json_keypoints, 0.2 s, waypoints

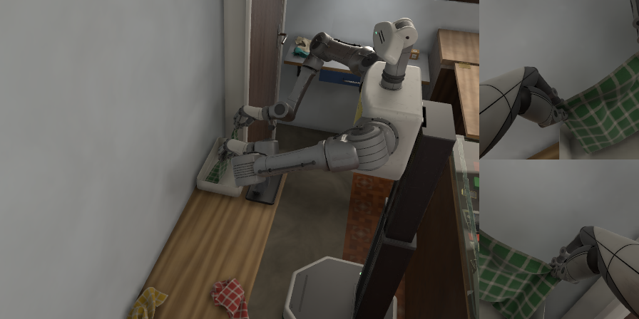R 633 -295 186, 53 0 -85, 85 0 53, 0, tips 18 46 135, 29 52 135, 7 52 136, -12 51 131. L 632 -100 164, 53 -7 -84, -85 -1 -53, 0, tips 17 -42 135, 25 -52 135, 7 -51 134, -11 -52 131. Base. Camera 178 1222 1371, 21 -72 -66, -96 -29 1
{"right": {"points": [568.6, -294.8, 287.6, 624.1, -294.6, 180.8, 641.0, -294.6, 191.4], "thumb": [17.8, 46.2, 134.7], "index": [28.6, 52.1, 135.1], "middle": [7.2, 51.9, 136.4], "ring": [-11.6, 51.4, 131.2]}, "left": {"points": [568.4, -91.5, 265.4, 623.6, -99.8, 158.8, 640.5, -99.6, 169.4], "thumb": [17.0, -41.7, 135.0], "index": [24.5, -51.9, 134.9], "middle": [7.1, -50.6, 134.5], "ring": [-11.5, -51.6, 130.9]}, "base": [0.0, 0.0, 0.000]}

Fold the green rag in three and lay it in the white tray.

{"right": {"points": [569.2, -294.8, 288.1, 624.7, -294.6, 181.2, 641.6, -294.5, 191.8], "thumb": [21.0, 72.8, 122.7], "index": [20.7, 37.8, 129.0], "middle": [5.9, 43.1, 131.7]}, "left": {"points": [568.3, -91.2, 264.8, 623.4, -99.4, 158.0, 640.3, -99.3, 168.7], "thumb": [20.8, -70.5, 123.1], "index": [21.1, -38.0, 128.0], "middle": [5.9, -43.4, 131.0], "ring": [-11.5, -52.0, 130.9]}}
